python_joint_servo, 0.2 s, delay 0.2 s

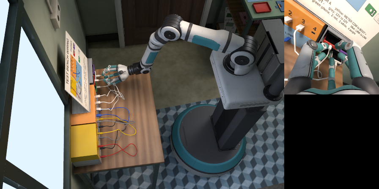R joints 24 76 89 -29 -65 118, 757 -187 923, 98 5 -21, -2 -94 -34, 39, tips 0 -28 147, 26 -8 147, 16 22 147, -16 22 147, -26 -9 147. Torso joints 848. Base. Camera 626 781 2360, -5 -49 -87, -99 11 0
arm.servo_j([0.418, 1.335, 1.550, -0.512, -1.133, 2.056])
arm.gripper.move(0.039)
arm.move_thumb(0.000, -0.028, 0.147)
arm.move_index(0.026, -0.008, 0.147)
arm.move_middle(0.016, 0.022, 0.147)
arm.move_ring(-0.016, 0.022, 0.147)
arm.move_little(-0.026, -0.009, 0.147)
torso.move(0.848)
base.move(0.000, 0.000, 0.000)

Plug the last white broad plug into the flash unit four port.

arm.servo_j([0.540, 1.023, 1.931, -0.652, -1.055, 2.198])
